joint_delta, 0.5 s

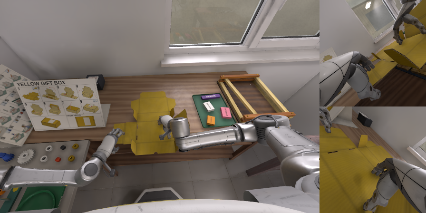R joints 41 41 -87 117 3 -67 82, 496 -60 17, 2 1 -100, 94 34 2, 90, tips 10 -4 133, 24 102 136, 6 104 135, -11 105 131. L joints 30 61 -100 112 -59 -59 125, 445 197 17, 49 -16 -86, -81 27 -51, 69, tips 12 -8 134, 25 -94 135, 6 -94 135, -11 -94 131. Torso joints 809. Base. Camera 126 -5 702, 63 -5 -78, -8 -100 0

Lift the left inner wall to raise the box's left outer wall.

R490496496482489514503499t500502500i501502500m501500501r500500500 L512485514460509529518501t500501500i500500500m500500500r500500500 B500500500
